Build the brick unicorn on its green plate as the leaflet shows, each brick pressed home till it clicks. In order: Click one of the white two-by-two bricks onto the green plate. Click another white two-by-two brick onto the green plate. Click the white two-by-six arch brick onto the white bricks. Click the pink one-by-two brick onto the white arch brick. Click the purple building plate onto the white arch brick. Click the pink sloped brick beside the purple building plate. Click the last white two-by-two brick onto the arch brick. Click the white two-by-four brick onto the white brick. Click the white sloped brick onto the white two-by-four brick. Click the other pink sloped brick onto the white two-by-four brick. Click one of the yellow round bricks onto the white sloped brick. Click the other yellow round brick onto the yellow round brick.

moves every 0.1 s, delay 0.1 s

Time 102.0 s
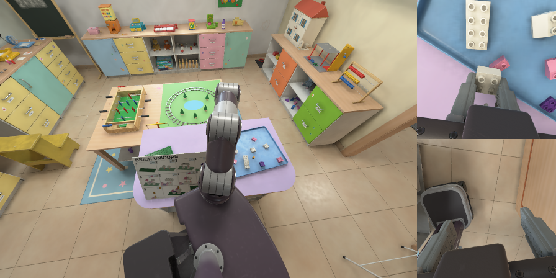C555 R632664177500600500542500409094e591552190 L517710375501600500563500423030e517586358 E565556

L445501497500504500500
L445501498500504500500
L445500498500504501500
L444501497500504501500
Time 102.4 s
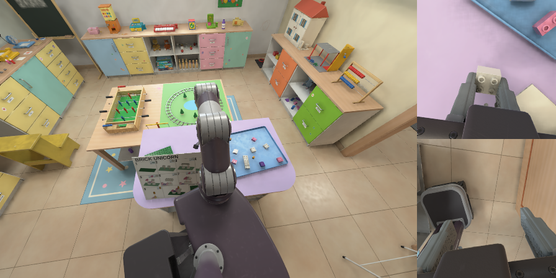C555 R632664177500600500542500409094e591552190 L493711374501600500559499419030e498586358 E565556

L445501498500504501500
L445501497500504501500
L444501498500504501500
L445501498500504501500
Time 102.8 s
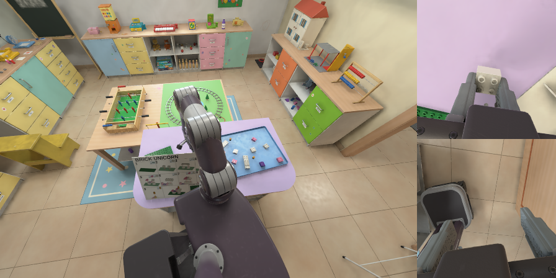C555 R632664177501600500542500409094e591552190 L470711373501600500554500416030e480588355 E565556

L445501498500504501500
L445501498500504501500
L445501498500504501500
L445501498500504501500
